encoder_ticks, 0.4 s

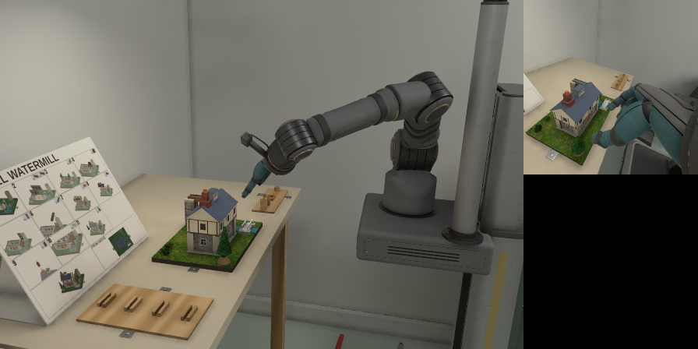R joints -99 48 -60 82 -10 79 151, 409 298 202, 58 -1 -81, 1 -100 2, 30, tips 13 10 105, 12 69 105, 5 37 62. Torso joints 571. Base. Camera 115 1315 566, 24 -92 -30, -97 -26 1
918,2589,1364,2984,1933,2946,3761,30,13,10,105,12,69,105,5,37,62,571,0,0,2048

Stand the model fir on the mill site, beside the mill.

959,2663,1404,2971,1959,2908,3782,31,13,10,105,12,69,105,5,37,62,570,0,0,2048
